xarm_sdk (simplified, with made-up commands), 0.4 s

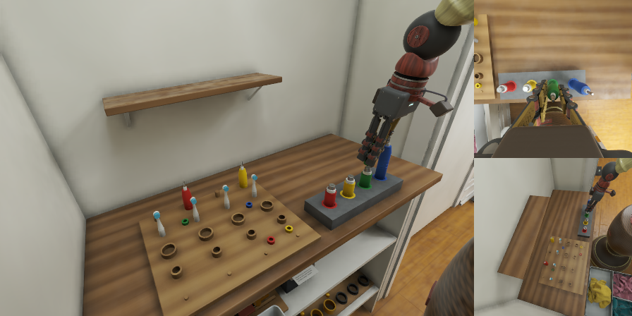R 411 -86 134, 20 -4 -98, -18 -98 0, 24. Base. Camera 220 510 432, 70 -54 -47, -64 -76 -7
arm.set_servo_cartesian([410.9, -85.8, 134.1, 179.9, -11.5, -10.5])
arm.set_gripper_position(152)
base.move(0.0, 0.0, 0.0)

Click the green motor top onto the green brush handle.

arm.set_servo_cartesian([410.5, -83.7, 116.9, 180.2, -11.8, -10.6])
arm.set_gripper_position(0)
base.move(0.0, 0.1, 0.0)
